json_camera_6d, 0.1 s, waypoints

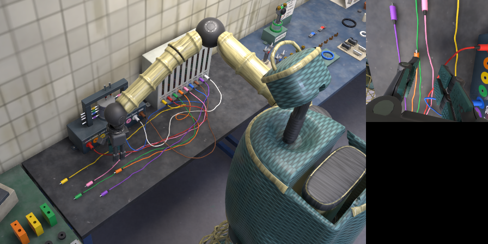R -275 126 1743, -10 68 73, -43 -69 58, 42. Base. Camera 2312, 7 -67 -74
{"arm": {"position": [-0.275, 0.126, 1.743], "rotation": [-0.900, 0.254, -0.355, -0.426, -0.690, 0.585], "gripper": 0.042}, "base": [0.000, 0.000, 0.000]}

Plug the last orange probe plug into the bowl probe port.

{"arm": {"position": [-0.256, 0.153, 1.760], "rotation": [-0.736, 0.443, -0.512, -0.671, -0.581, 0.461], "gripper": 0.042}, "base": [0.000, 0.000, 0.000]}
